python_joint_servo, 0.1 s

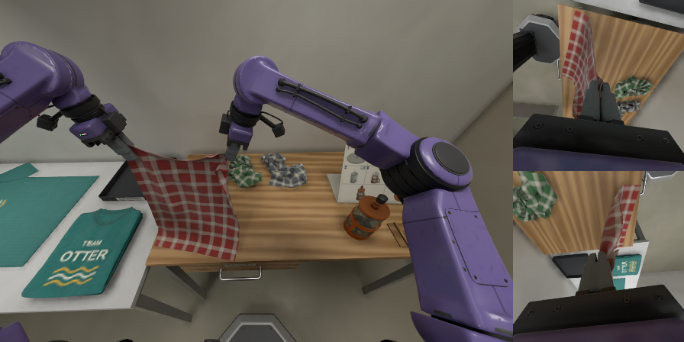R joints 108 14 99 79 -40 -103 8, 500 74 1236, 7 34 -94, -99 -4 -9, 2. L joints 133 66 70 93 -22 -124 -16, 491 341 1246, 9 -17 -98, 100 4 9, 6. Torso joints 824. Base. Head 0 45. Camera 131 1 1544, 71 0 -71, 0 -100 0
right.servo_j([1.884, 0.239, 1.724, 1.382, -0.690, -1.796, 0.142])
right.gripper.move(0.002)
left.servo_j([2.325, 1.146, 1.228, 1.631, -0.381, -2.158, -0.272])
left.gripper.move(0.006)
torso.move(0.824)
base.move(0.000, 0.000, 0.000)
head.move(0.001, 0.787)

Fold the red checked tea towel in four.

right.servo_j([1.861, 0.242, 1.737, 1.349, -0.730, -1.804, 0.102])
right.gripper.move(0.001)
left.servo_j([2.290, 1.088, 1.234, 1.571, -0.405, -2.117, -0.308])
left.gripper.move(0.000)
head.move(0.003, 0.786)
